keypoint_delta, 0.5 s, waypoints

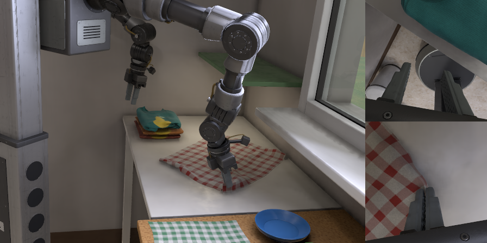R 195 613 1217, 32 94 12, 35 0 -94, 2. L -180 509 1723, -17 98 -3, 54 6 -84, 44. Base. Camera 1386, 3 32 95, 100 -8 0

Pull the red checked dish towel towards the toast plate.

R504500530500499498498499508 L504500498500500500501500501 B500500468
